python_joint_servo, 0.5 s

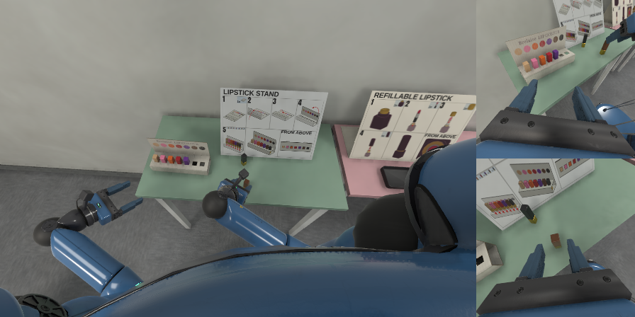R joints -47 -8 119 -44 -107 -102, 384 -106 95, 47 -48 -75, -71 -70 0, 45. L joints 43 -3 107 66 -104 87, 438 282 128, 50 -74 -45, -86 -48 -18, 69. Torso joints 737. Base. Camera 96 -16 797, 50 -13 -86, -24 -97 0
right.servo_j([-0.824, -0.148, 2.072, -0.769, -1.864, -1.779])
right.gripper.move(0.045)
left.servo_j([0.754, -0.048, 1.864, 1.144, -1.815, 1.527])
left.gripper.move(0.069)
torso.move(0.737)
base.move(0.000, 0.000, 0.000)

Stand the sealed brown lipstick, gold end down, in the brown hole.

right.servo_j([-0.728, -0.180, 2.003, -0.736, -1.707, -1.801])
right.gripper.move(0.034)
left.servo_j([0.754, -0.049, 1.865, 1.145, -1.815, 1.527])
